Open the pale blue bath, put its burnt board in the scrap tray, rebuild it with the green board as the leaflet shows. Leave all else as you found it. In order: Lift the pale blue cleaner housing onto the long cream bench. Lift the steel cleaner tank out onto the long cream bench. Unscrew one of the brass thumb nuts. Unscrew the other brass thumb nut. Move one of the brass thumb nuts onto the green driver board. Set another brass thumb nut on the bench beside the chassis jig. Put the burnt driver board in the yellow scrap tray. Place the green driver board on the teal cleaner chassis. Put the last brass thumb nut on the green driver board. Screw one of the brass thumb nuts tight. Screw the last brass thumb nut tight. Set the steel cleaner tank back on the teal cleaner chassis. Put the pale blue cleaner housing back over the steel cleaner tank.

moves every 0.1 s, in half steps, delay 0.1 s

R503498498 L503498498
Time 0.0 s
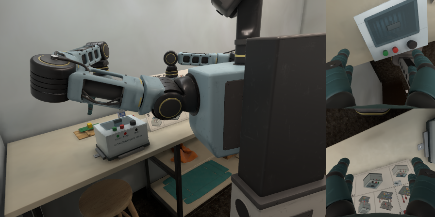C519 R508574488500600500404500474112t519434631i519566631m481566631r481434631e583529475 L439560443500600500596500526112t519566631i519434631m481434631r481566631e436516367

R503496498 L503496498
R503488498e497490499 L503488498e499490503
R502476499e497478499 L501476497e500478500
R502462499e497462499 L501462497e500462500
R502450499e497452499 L503448498e501450502
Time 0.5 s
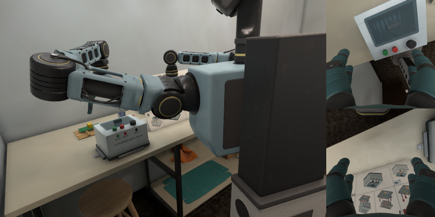C519 R508573488500600500404500474112t519434631i519566631m481566631r481434631e583527475 L440559443500600500596500526112t519566631i519434631m481434631r481566631e436514367

R503438498e496444498 L503436498e501442502
R503432498e496442498 L503432498e502440503
R503438498e496444498 L503438498e501444502
R502444499e497448499 L502444499e499448503
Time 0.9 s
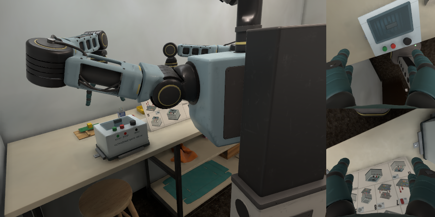C519 R508563488500600500404500474112t519434631i519566631m481566631r481434631e583517475 L440548443500600500596500526112t519566631i519434631m481434631r481566631e436503367

R502446499e497448499 L502446499e498448501
R502444499e497444499 L502444499e498444501
R503438498e497440499 L503438498e500440500
R503440498e497442499 L503440498e500440500
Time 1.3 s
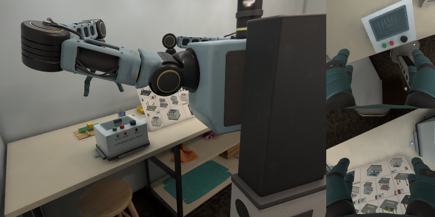C519 R508555488500600500404500474112t519434631i519566631m481566631r481434631e583510475 L439541443500600500596500526112t519566631i519434631m481434631r481566631e436497367

R503440498e497442499 L503440498e500442500
R503442498e497444499 L503442498e500442500
R503442498e497442499 L502442496e500442500
R503442498e497442499 L502442496e500442500
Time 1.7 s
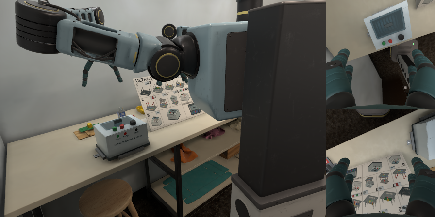C519 R508545488500600500404500474112t519434631i519566631m481566631r481434631e583501475 L440531443500600500596500526112t519566631i519434631m481434631r481566631e436487367

R503440498e497442499 L502440496e501442502
R503442498e497444499 L503442498e499444503
R503442498e497444499 L503442498e499444503
R503444498e497444499 L503442498e499444503
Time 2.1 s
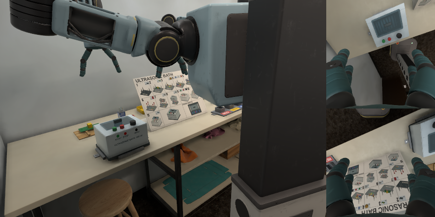C519 R508536488500600500404500474112t519434631i519566631m481566631r481434631e583491475 L439522443500600500596500526112t519566631i519434631m481434631r481566631e436478367

R503444498e497444499 L503442498e499444503
R503444498e497446499 L503444498e499444503
R503450498e497448499 L503450498e498446501
R503460498e497456499 L503460498e498454501
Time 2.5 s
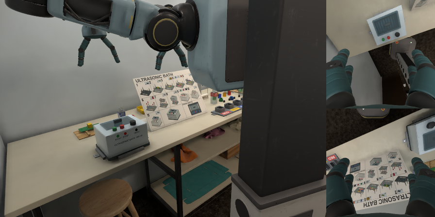C519 R508527488500600500404500474112t519434631i519566631m481566631r481434631e583482475 L440513443500600500596500526112t519566631i519434631m481434631r481566631e436469367

R502474499e497470499 L503474498e498470501
hold
hold
L501496497
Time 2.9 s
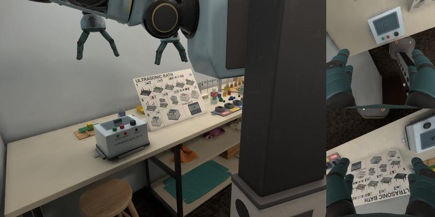C519 R508522488500600500404500474112t519434631i519566631m481566631r481434631e583476475 L440508443500600500596500526112t519566631i519434631m481434631r481566631e436463367

hold
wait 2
E498500
E483502
E454504
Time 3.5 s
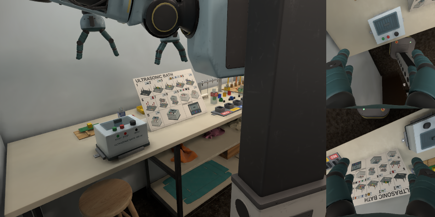C519 R508522488500600500404500474112t519434631i519566631m481566631r481434631e583476475 L439508443500600500596500526112t519566631i519434631m481434631r481566631e436463367

E420507
E390509
E373511
E372511
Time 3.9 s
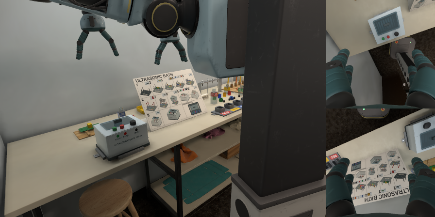C519 R508522488500600500404500474112t519434631i519566631m481566631r481434631e583476475 L439508443500600500596500526112t519566631i519434631m481434631r481566631e436463367

E387510
L504498497 E416507
hold
hold
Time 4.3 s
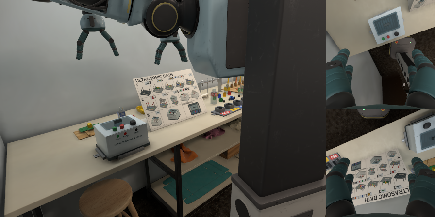C519 R508522488500600500404500474112t519434631i519566631m481566631r481434631e583476475 L439508443500600500596500526112t519566631i519434631m481434631r481566631e436463367

hold
hold
hold
hold
hold
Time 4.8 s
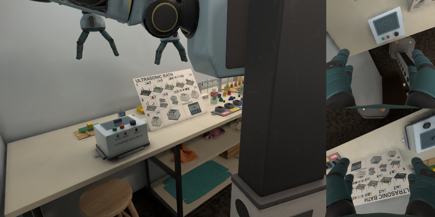C519 R508522488500600500404500474112t519434631i519566631m481566631r481434631e583476475 L439508443500600500596500526112t519566631i519434631m481434631r481566631e436463367

R513506496502494500500t500503501i500495502m500495502r500505502 L499524496500518500500t500497501i500505502m500505502r500495502
R519512495504490501500t500515504i500476505m500476505r500524505 L495550493500536500500t500484504i500524505m500524505r500476505
R528520493504484503500t500507502i500489503m500489503r500511503 L490584488500560500500t500493502i500511503m500511503r500489503
R534524492506480503500t500519503i500470503m500470503r500530503 L488608486500576502500t500481503i500530503m500530503r500470503
R541530489506474503500t500500499i500499500m500499500r500501500 L486624485500588502500t500500499i500501500m500501500r500499500
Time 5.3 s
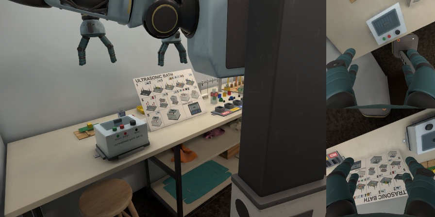C519 R510523487500600501405500469092t519444634i519552635m481552635r481448635e586477476 L438514442500600499599500511092t519556634i519448635m481448635r481552635e435467366

R547534488508470503500t500492497i500513496m500513496r500486496 L486630485500594502500t500508497i500487496m500487496r500513496
R551538487508468503500i500521495m500521495r500479495 L494632491500600500500
R551540487508466503500 L503628496500608500500
R553542487508466503500 L517606507500616502500
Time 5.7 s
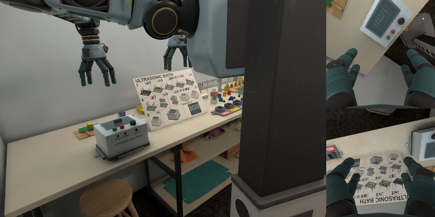C519 R516529486497600505411500455100t519440632i519556634m481556634r481444634e595480480 L436535440500600499592500461099t519560632i519444633m481444633r481556633e435469365

R553542487508464503500 L530580516497624506500
R555542488507464505500 L541556522496628509500
R555542488507464505500 L548540527498630512500
R555542488505466505500e566518504 L555530532498630512500
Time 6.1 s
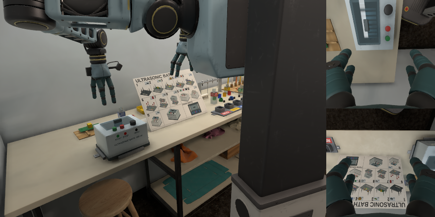C519 R524536484493599509421500438109t519437631i519563631m481563631r481437631e605483482 L439550442497600498548500412109t519562631i519438631m481438631r481562631e432478369

R553542487505466505500e561516501 L561522535500630512500
R553542487505464507500e567516498 L564520538502628513500
R553542487505464507500 L566518538504628511500
R553542487505464507500 L568518541506628511500
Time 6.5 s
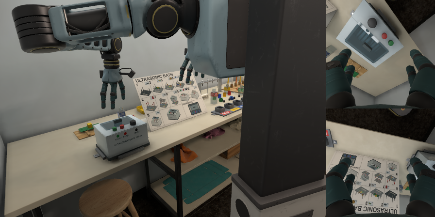C519 R533543483488599511435500424109t519437631i519563631m481563631r481437631e616486482 L447555448491600502477500403109t519563631i519437631m481437631r481563631e431491374

R553542485505466507500 L568516541508630510500
R555542488505466507500 L568518541509630508500
R555542488504466509500 L566518538511630506500
R555542488504464509500 L566518538511630504500
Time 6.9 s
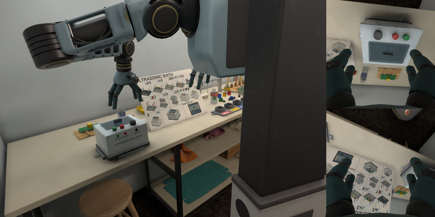C519 R541550481482598510451500413109t519437631i519563631m481563631r481437631e627490481 L458558455491599513418500442109t519563631i519437631m481437631r481563631e432500378

R553542487503464509500 L566516540514630503500
R553542487503464509500 L564518540512630500500
R553542487503466509500 L564518540513630498500
R553542489503466509500 L564518542513630496500
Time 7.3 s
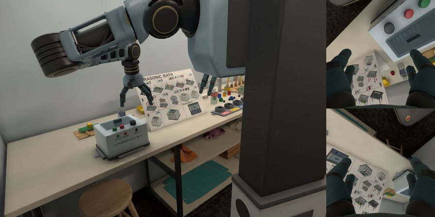C519 R549557479475596508470500405109t519437631i519563631m481563631r481437631e639493477 L469561462503598521401500511109t519563631i519437631m481437631r481563631e434505381

R551542489503468509500 L564518542511630494500
R547536490501470508500 L563518544509630494500
R540532491501474506500 L563518544508630491500
R534526492501478506500 L563518544508626491500
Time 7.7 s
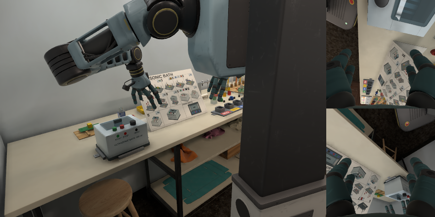C519 R557563477469595504488500401109t519437631i519563631m481563631r481437631e649495472 L479565469521596518433501574109t519563631i519437631m481437631r481563631e437512389

R530524493501482504500 L558516539506618491500
R521516494499488504500 L542510526503584492500
R511508496500492502500 L524504513
L509500504502518498500
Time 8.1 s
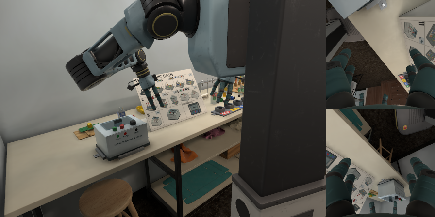C519 R562568476466594501499500400109t519437631i519563631m481563631r481437631e654495468 L488568475533594502492501600109t519563631i519437631m481437631r481563631e443518403

L502498498
hold
hold
hold
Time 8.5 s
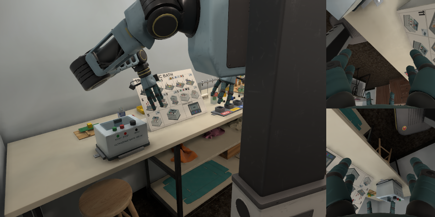C519 R562568476465594500500500400109t519437631i519563631m481563631r481437631e654495468 L490568476534594500500500600109t519563631i519437631m481437631r481563631e444519404

hold
L501498496
hold
hold
hold
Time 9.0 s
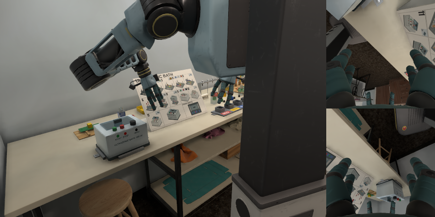C519 R562568476466594500500500400109t519437631i519563631m481563631r481437631e654495468 L490568476534594500500500600109t519563631i519437631m481437631r481563631e444519404

B500500501
B503501507
B507504518
B512507532
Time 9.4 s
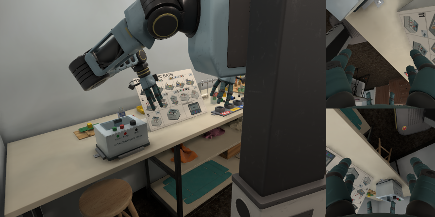C519 R560568477465594499503500400109t519437631i519563631m481563631r481437631e651495471 L487567475534594501497500600109t519563631i519437631m481437631r481563631e442519402

B517509545
B521511556
B524513564
B526515570
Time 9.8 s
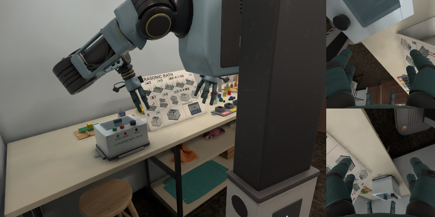C519 R541568482466594494516500401109t519437631i519563631m481563631r481437631e636495485 L469568471533594505484500599109t519563631i519437631m481437631r481563631e436519394

B527516575
B528517577
B528517576
B526516573
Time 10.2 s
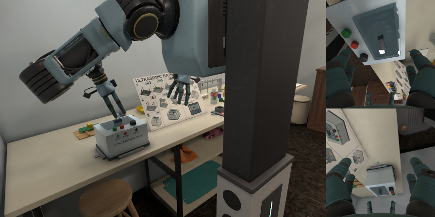C519 R505568484468594486540500408109t519437631i519563631m481563631r481437631e593495512 L438568455531594514460500592109t519563631i519437631m481437631r481563631e424519371

B524514567
B521512558
B518510548
B514507537
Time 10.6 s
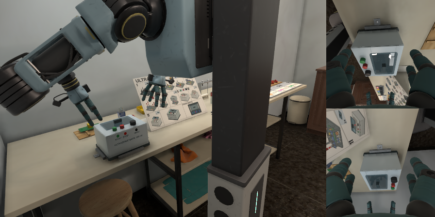C519 R481568480471594481554500416109t519437631i519563631m481563631r481437631e567495522 L421568441529594519446500584109t519563631i519437631m481437631r481563631e421518357

B509504524
B504502511
R506498500
hold
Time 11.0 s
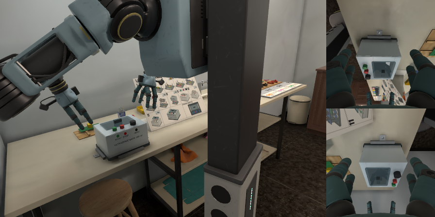C519 R473568478472594480559500420109t519437631i519563631m481563631r481437631e553495525 L415568435527594520441500580109t519563631i519437631m481437631r481563631e420518349

hold
hold
hold
R500530494 L508530503
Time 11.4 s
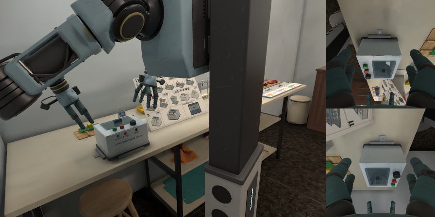C519 R473568478472594480559500419109t519437631i519563631m481563631r481437631e553495525 L415568435527594520441500581109t519563631i519437631m481437631r481563631e420519350

R503560492 L515560507
R503592492500502500500 L521592510500502500500
R502608493 L518608510
R500604494 L514604506
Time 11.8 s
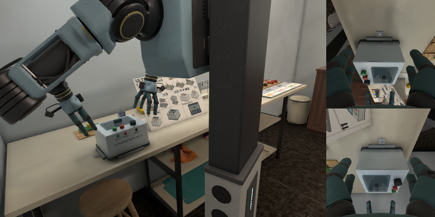C519 R473580477472594480559500419109t519437631i519563631m481563631r481437631e550501524 L418580436528594520441500581109t519563631i519437631m481437631r481563631e423523352

R500588494 L508588503
R495556491 L513558505
R488528487 L517530509
R482508484 L524510513
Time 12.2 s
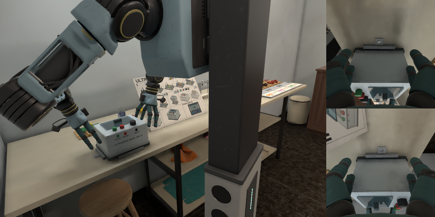C519 R473591476472594480559500419109t519437631i519563631m481563631r481437631e548506523 L419591437528594520442500581109t519563631i519437631m481437631r481563631e425526354

R481500483 L522500515
R486500486 L518498510
R492498491 L511498506
R493492493 L510492504
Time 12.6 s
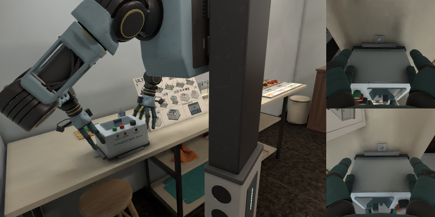C519 R470592474472594480558500419109t519437631i519563631m481563631r481437631e544507522 L421592439527594520441500581109t519563631i519437631m481437631r481563631e425527355

R494486494 L510486504
R494474494 L510474504r500501500
R494462494 L510462504
R493444493 L510446504
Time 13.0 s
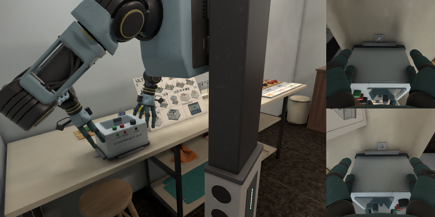C519 R470589474473594480558500419109t519437631i519563631m481563631r481437631e545506522 L421589439527594519441500581109t519563631i519437631m481437631r481563631e425526354

R493426493 L510428504
R495404491e504456513 L510406504m500499500
R496388493 L511388506r500501499
R496382493 L511384503
